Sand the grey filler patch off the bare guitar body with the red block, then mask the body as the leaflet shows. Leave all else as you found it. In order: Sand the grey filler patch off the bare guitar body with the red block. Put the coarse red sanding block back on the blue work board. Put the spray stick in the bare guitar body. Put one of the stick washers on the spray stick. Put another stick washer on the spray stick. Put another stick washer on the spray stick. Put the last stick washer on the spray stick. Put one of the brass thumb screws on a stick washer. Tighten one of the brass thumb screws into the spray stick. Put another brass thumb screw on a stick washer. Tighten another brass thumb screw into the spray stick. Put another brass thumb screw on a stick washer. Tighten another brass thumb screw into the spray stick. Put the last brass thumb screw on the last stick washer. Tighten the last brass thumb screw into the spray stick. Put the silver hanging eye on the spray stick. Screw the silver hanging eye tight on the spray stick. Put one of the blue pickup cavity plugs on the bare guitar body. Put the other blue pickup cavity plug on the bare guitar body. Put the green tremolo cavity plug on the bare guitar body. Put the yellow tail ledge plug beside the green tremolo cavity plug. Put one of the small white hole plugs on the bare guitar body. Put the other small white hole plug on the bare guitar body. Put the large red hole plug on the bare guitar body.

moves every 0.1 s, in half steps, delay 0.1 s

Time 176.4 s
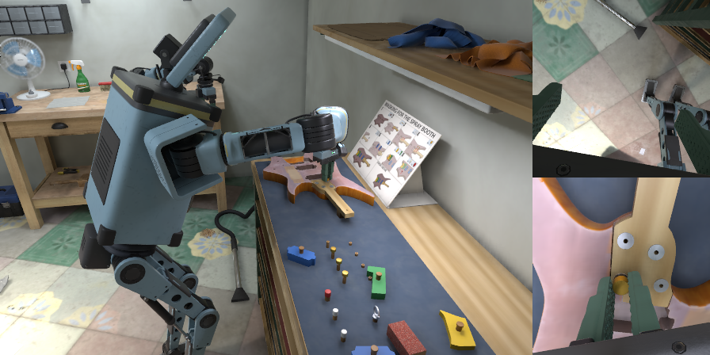C527 R553663554500600500415500448015e532589483 L431633661501600500550500414110e356595663

R500500500500568498500
R500500500500526500500
hold
R500500498500500500500
hold
R500500500500492500510
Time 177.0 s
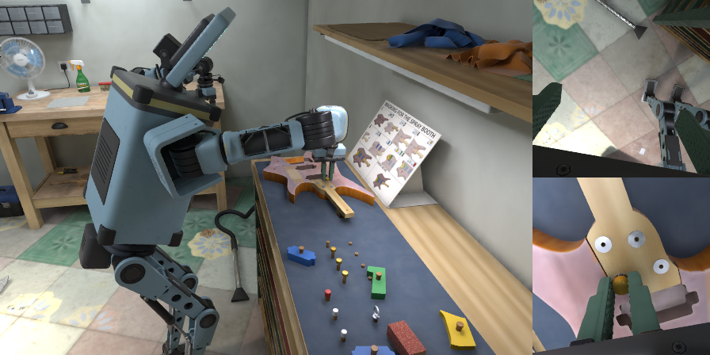C527 R553663554500600500401500487015e531587484 L431633661501600500550500414110e356594663

R500500498500452500505
R500500498500408500500e502508496
R500500500498388500500
R500498502498384500500e500504500
R500498500500384500500
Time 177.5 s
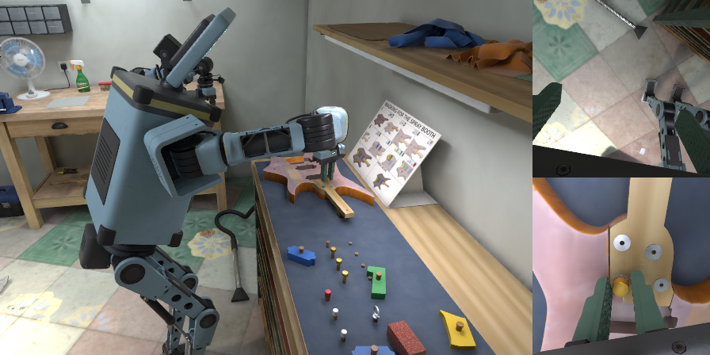C527 R553663553500600500417500445020e532589483 L431633660501600500550500414110e356595663

R500500500500384500500
R500502500500384500500e502510500
R500500500500384500500
R500500500500384500500e500502496
R500500498498384500500
